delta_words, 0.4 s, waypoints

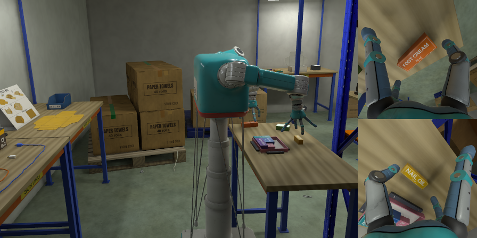R 677 585 1810, 14 99 -1, -2 -1 -100, 94, tips 0 -54 123, 93 0 111, 0 54 123, -96 0 108. L 463 588 2149, -2 99 14, -98 1 -19, 121, tips 0 67 123, 92 0 112, 0 -67 123, -96 0 108. Base. Camera 660, -1 27 96, 100 3 0

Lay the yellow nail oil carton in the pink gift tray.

R down 32 near 1 tipaway 0 close 2t500502500i503500497m500498500r500500500 L right 0t500500500i504500496m500500500r500500500 B500500500
